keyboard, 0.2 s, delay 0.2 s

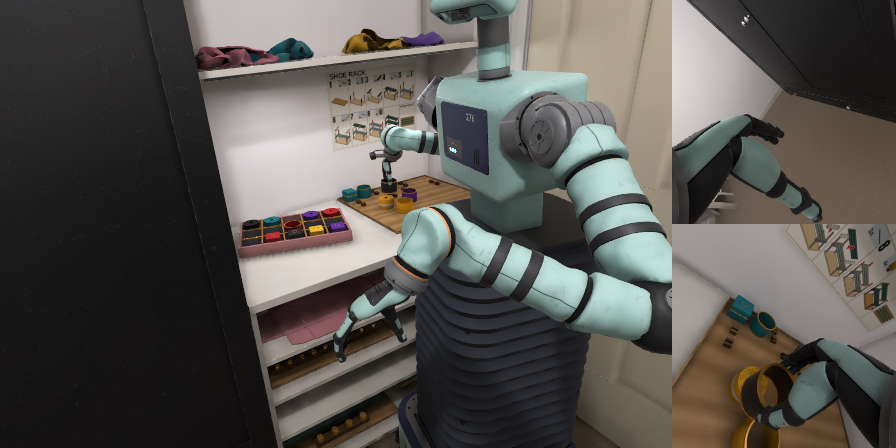R 150 468 1440, 1 100 1, -5 -1 100, 53, tips 12 6 104, 18 71 105, 3 72 105. L 17 427 508, 0 100 0, 97 0 24, 81, tips 13 10 103, 18 -89 104, 3 -90 105. Base. Camera 590, -4 40 92, 100 9 0

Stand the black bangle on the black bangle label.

R> a33 f1 s21 q8 x15
